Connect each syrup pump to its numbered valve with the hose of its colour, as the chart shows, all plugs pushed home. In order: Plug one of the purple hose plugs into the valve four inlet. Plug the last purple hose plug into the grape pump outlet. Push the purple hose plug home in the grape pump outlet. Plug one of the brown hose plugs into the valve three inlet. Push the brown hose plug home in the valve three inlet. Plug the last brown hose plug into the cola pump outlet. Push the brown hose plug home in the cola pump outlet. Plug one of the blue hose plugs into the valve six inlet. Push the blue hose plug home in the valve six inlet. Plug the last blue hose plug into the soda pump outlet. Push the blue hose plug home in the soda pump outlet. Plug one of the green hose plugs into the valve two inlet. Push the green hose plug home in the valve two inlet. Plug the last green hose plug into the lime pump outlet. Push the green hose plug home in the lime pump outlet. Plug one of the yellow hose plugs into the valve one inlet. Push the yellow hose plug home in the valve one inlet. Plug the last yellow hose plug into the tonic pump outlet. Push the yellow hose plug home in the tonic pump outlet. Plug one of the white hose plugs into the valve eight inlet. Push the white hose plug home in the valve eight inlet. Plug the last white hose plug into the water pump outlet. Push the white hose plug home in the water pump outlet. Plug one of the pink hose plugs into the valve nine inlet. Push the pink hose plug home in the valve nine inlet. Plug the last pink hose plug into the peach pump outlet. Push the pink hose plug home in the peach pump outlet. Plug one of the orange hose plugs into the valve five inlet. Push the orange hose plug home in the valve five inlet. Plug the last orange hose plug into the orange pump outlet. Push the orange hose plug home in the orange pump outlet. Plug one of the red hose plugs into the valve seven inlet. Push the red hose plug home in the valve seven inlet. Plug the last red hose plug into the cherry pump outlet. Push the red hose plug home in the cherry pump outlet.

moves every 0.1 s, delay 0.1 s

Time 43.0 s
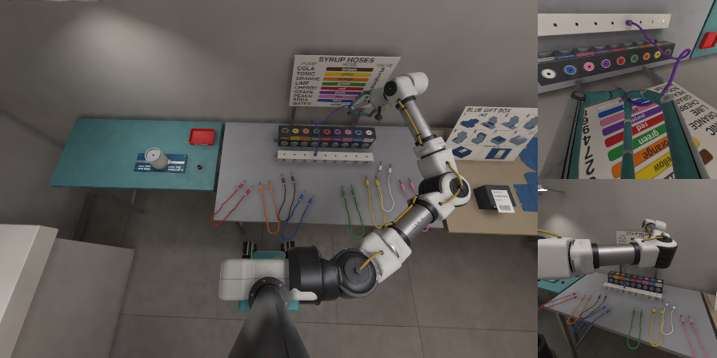C568 R589714422461586533430449550007t500487698i504503699m491507699e623659305 E500568

R499558498
R499549498
R499538498
R499528498
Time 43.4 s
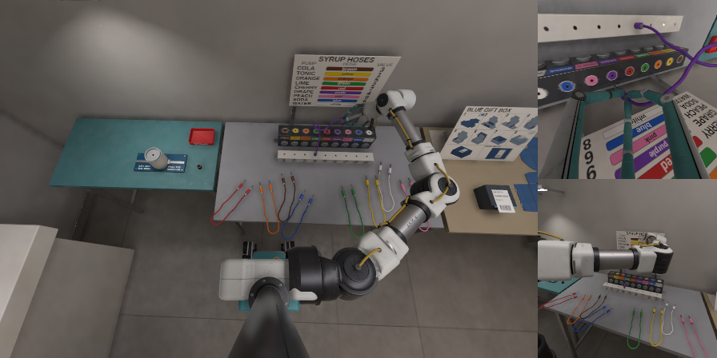C568 R589734422458585531432447551007t500486698i504503699m491507699e621666306 E500568

hold
R499506498
hold
hold
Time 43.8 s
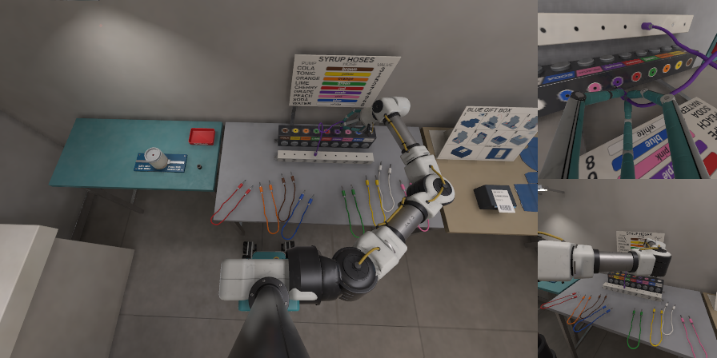C568 R590742422458585532432447551007t500487698i504503699m491507699e621669306 E500568

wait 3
R498498498
hold
R498498498
hold
hold
R497498497500508500500
R496498496500516500500
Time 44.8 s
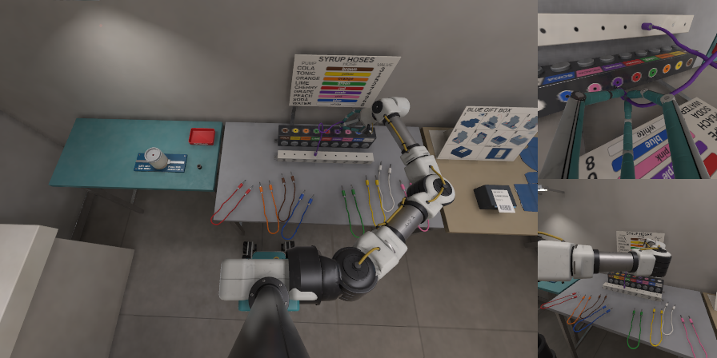C568 R590742422458585532432447551007t500487698i504503699m491507699e621669306 E500568

R495498495500522500500
R494498495501525501500
R494498495501525501500
R493498496501524501500
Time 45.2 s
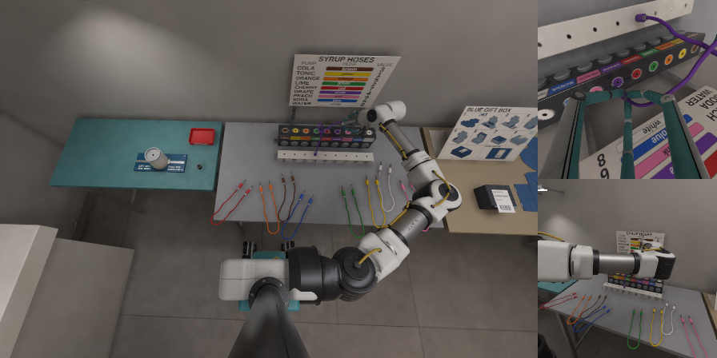C568 R589742421466585540444448564007t500486698i504503699m491507699e625668301 E500568

R495498497500517500500
R496498498
hold
hold
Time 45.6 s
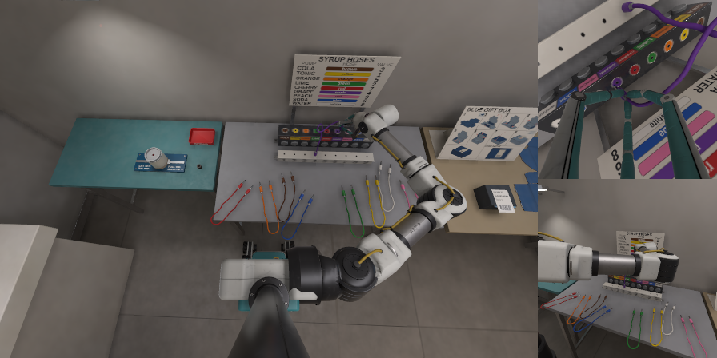C568 R588742421475585547459447575007t500486698i504503699m491507699e627668298 E500568

hold
hold
R499499501498500503500
R499500504495500506500
R498500507493500508500e488499519
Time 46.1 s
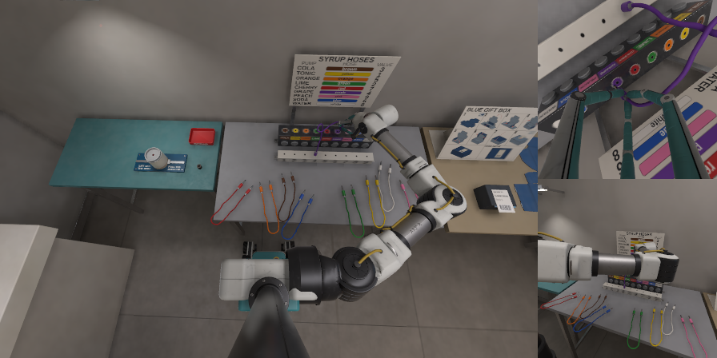C568 R588742421475585546460447575007t500486698i504503699m491507699e627669298 E500568

R497500507492500508500e487497519
R497501505
R497503501497500503500
R498504499
